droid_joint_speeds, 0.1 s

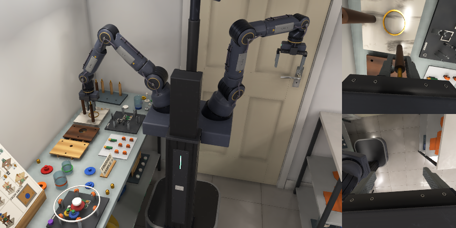R joints 47 -23 -5 94 -14 93 -55, 149 -468 510, 0 0 -100, 0 -100 0, 110. L joints 89 29 0 98 -1 32 -82, 66 626 125, 0 0 -100, 11 -99 0, 29. Torso joints 582. Base. Camera -1380 -196 1165, 81 18 -56, 22 -97 2

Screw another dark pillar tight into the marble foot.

[0.00, 0.00, 0.00, 0.00, 0.00, 0.00, 0.00, 0.00, -0.39, 0.04, -0.51, -0.03, 0.48, 0.02, 1.66, 0.74, 0.000, 0.000, 0.000, 0.00]
